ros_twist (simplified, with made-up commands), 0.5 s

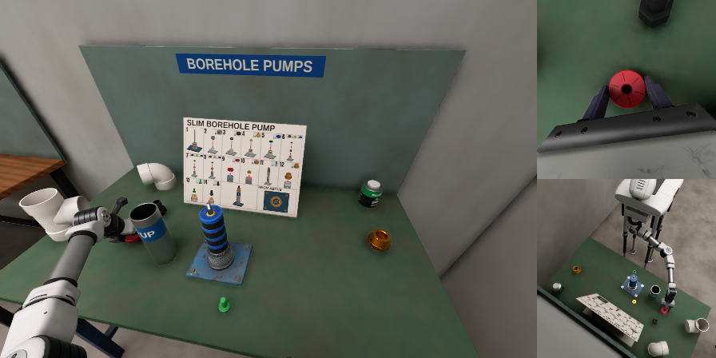R 714 562 26, 48 14 -86, 27 -96 -1, 62. Base. Head 5 36. Camera 257 8 647, 80 7 -59, 9 -100 0

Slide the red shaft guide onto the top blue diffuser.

twist: {linear: {x: -0.001, y: 0.001, z: 0.187}, angular: {x: 0.00, y: 0.00, z: 0.25}}
gripper: {position: 0.053}
cmd_vel: {linear: {x: 0.000, y: 0.000}, angular: {z: 0.000}}
head: {pan: 0.00, tilt: 0.00}
